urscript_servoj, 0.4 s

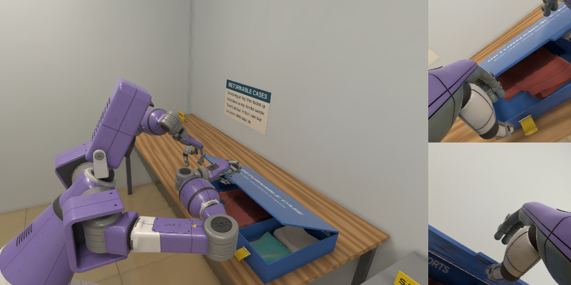R joints 123 36 -85 128 3 -92 86, 591 -50 268, 79 0 -62, 62 0 79, 43, tips 15 18 124, 23 76 125, 6 76 125, -10 40 66. L joints 142 47 -78 118 78 -94 69, 502 125 263, 0 0 -100, -100 0 0, 43, tips 14 -18 124, 24 -76 126, 7 -76 126, -10 -40 66. Torso joints 321. Base. Camera 26 -839 789, 47 80 -37, 87 -49 6
servoj([2.1450, 0.6322, -1.4858, 2.2316, 0.0584, -1.6009, 1.5025]) # right
rq_move(140) # right
set_thumb([0.015, 0.018, 0.124]) # right
set_index([0.023, 0.076, 0.125]) # right
set_middle([0.006, 0.076, 0.125]) # right
set_ring([-0.010, 0.040, 0.066]) # right
servoj([2.4852, 0.8161, -1.3637, 2.0547, 1.3700, -1.6415, 1.2089]) # left
rq_move(140) # left
set_thumb([0.014, -0.018, 0.124]) # left
set_index([0.024, -0.076, 0.126]) # left
set_middle([0.007, -0.076, 0.126]) # left
set_ring([-0.010, -0.040, 0.066]) # left
set_torso([0.321])
set_base([0.000, 0.000, 0.0000])

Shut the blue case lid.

servoj([2.0759, 0.6326, -1.5745, 2.2868, -0.0890, -1.6574, 1.5646]) # right
rq_move(148) # right
set_thumb([0.016, 0.021, 0.124]) # right
servoj([2.4870, 0.8162, -1.3626, 2.0540, 1.3714, -1.6426, 1.2080]) # left
set_thumb([0.015, -0.018, 0.124]) # left
